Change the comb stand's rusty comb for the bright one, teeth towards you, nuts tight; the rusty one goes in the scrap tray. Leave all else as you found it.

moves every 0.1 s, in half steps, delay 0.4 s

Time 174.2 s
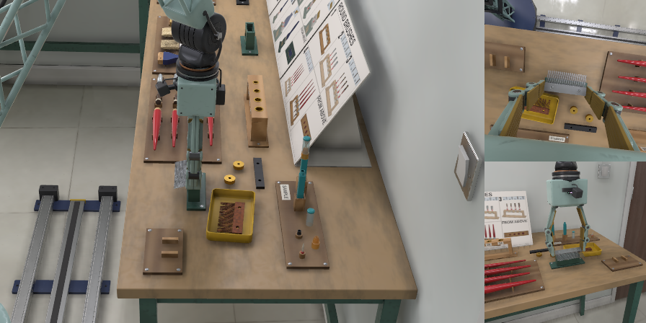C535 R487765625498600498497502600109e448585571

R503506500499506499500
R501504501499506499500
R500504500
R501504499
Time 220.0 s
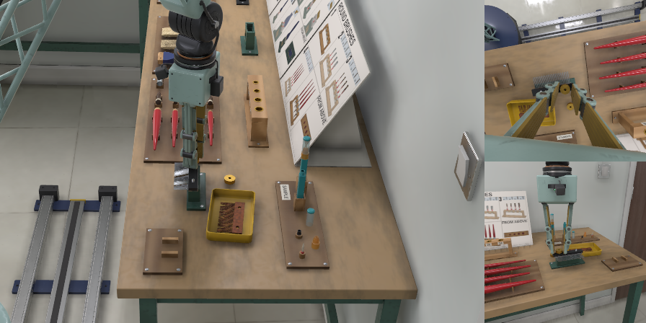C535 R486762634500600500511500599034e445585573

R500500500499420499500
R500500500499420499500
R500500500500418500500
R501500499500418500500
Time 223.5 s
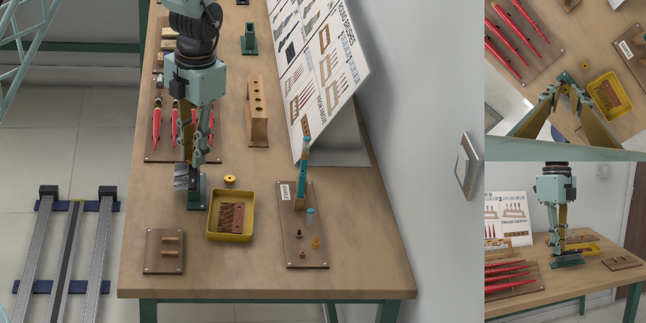C535 R487762634500600500563500422025e445585573

R500500500500584500500
R500500500500584500500
R500500500500582500500
R500500500500580500500
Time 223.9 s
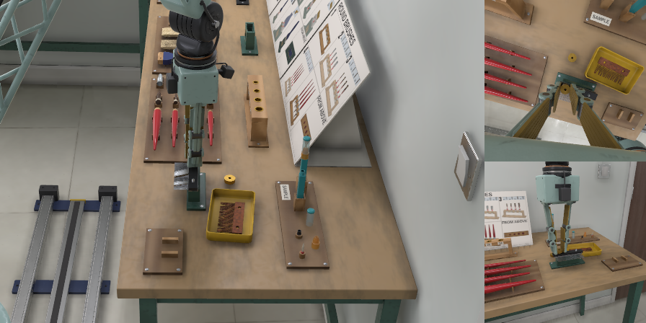C535 R487762634500600500505500400025e445585573

R500500500500580500500
R500500500500580500500
R500500500500580500500
R500500500500578500500
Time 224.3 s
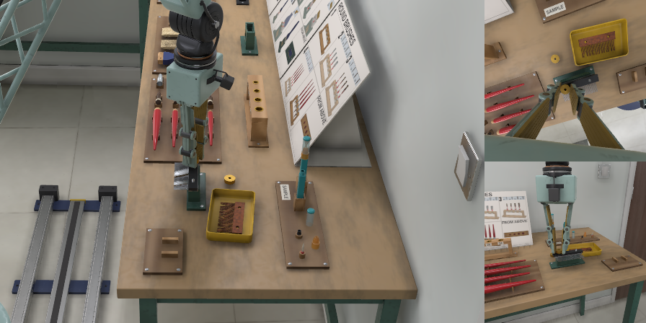C535 R487762634500600500446500416025e445585573

R500500500500580500500
R500500500500580500500
R500500500500580500500
R500500500500580500500
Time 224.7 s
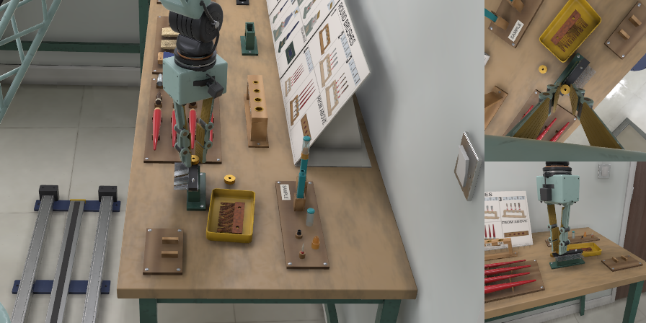C535 R487762634500600500408500461025e445585573

R500500500500580500500
R500500500500578500500
R500500500500580500500
R500500500500582500500
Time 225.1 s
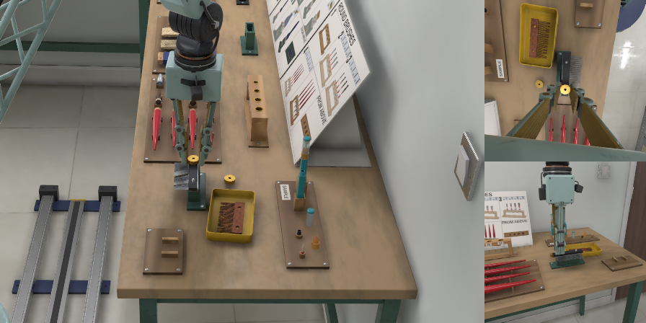C535 R487762634500600500402500521025e445585573

R500500500500582500500
R500500500500584500500
R500500500500584500500
R500500500500582500500
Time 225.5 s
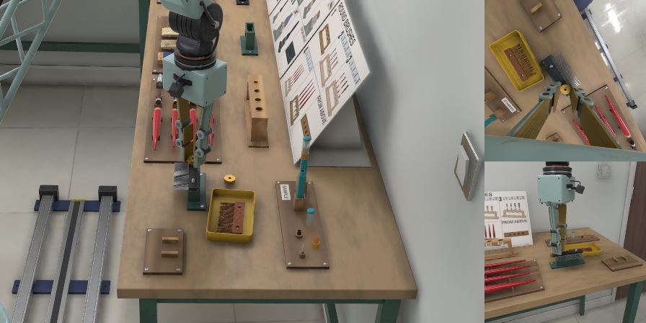C535 R487762634500600500431500573025e445585573

R500500500500582500500
R500500500500582500500
R500500500500584500500
R500500500499584501500
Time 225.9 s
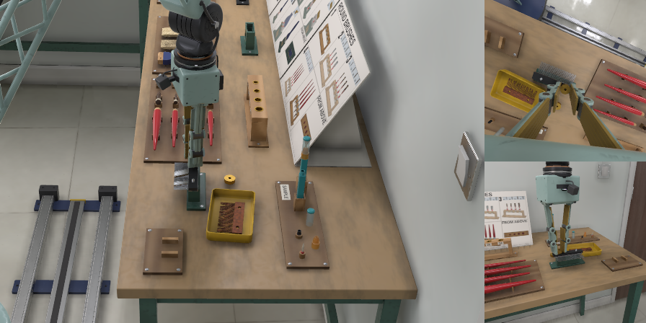C535 R487762634500600500487500599025e445585573

R500500500500582500500
R500500500500584500500
R500500500500586500500
R500500500500586500500
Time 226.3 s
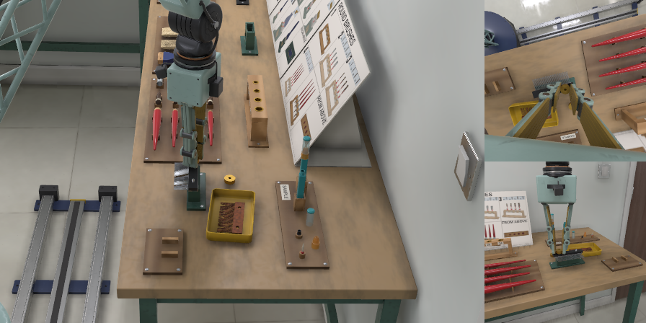C535 R486762634500600500547500588025e445586573

R500500500500586500500
R500500500500582500500
R500500500500576500500
R500500500500570500500
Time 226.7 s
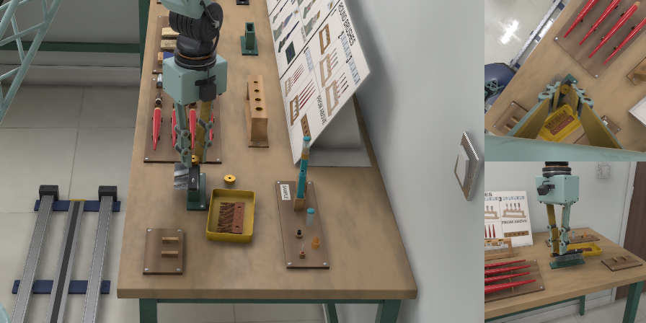C535 R487762634500600500590500545026e445586573

R500500500500562500500
R500500500500552500500
R500500500500542500500
R500500500500528500500
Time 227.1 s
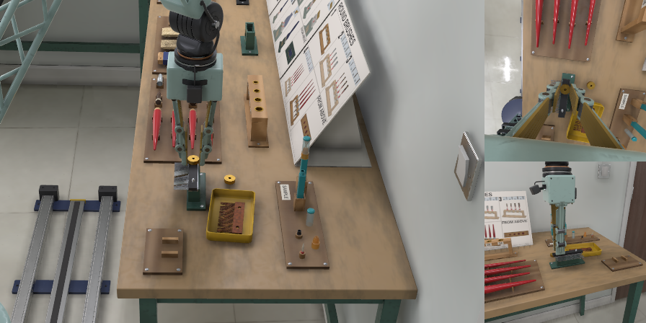C535 R487762634500600500599500490026e445586573

R500500500500514500500
hold
hold
R500500500500502500516
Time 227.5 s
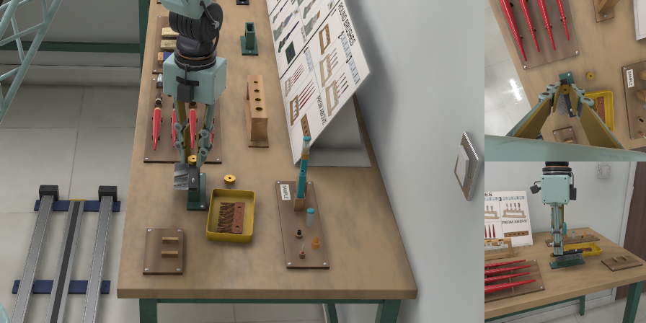C535 R487762634500600500592500461026e445586573

hold
hold
hold
R500498500
R500488500
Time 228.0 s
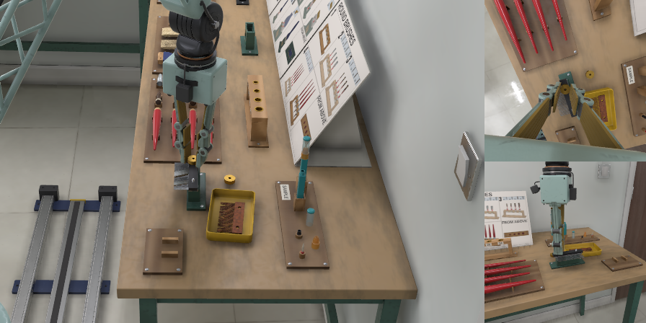C535 R487762634500600500591500460026e445586573

R500476500500498500500
R503474500500474500500
R510480502500444500500
R518488502500426500500
